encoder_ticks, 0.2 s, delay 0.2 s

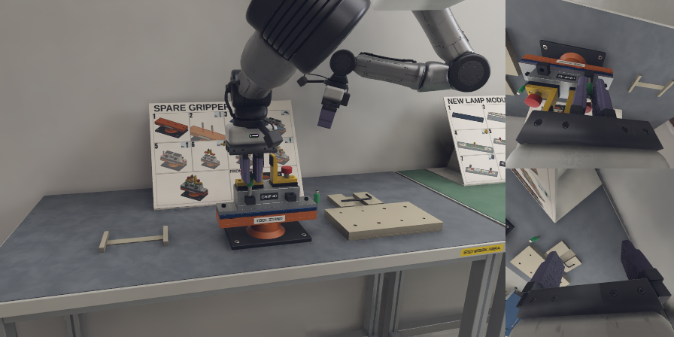R joints -40 0 0 140 -1 -87 0, 188 -233 209, 23 0 -97, 0 -100 0, 94. L joints 37 47 -84 114 43 -75 5, 327 202 161, -1 0 -100, 91 41 -1, 13. Torso joints 652. Base. Camera 179 923 392, 19 -94 -28, -98 -20 0
1593,2043,2046,3639,2042,1060,2046,94,2466,2583,1095,3343,2541,1189,2109,13,652,0,0,2048

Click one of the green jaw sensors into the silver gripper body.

1593,2043,2047,3639,2042,1060,2046,94,2464,2582,1093,3342,2538,1191,2108,0,652,0,0,2048
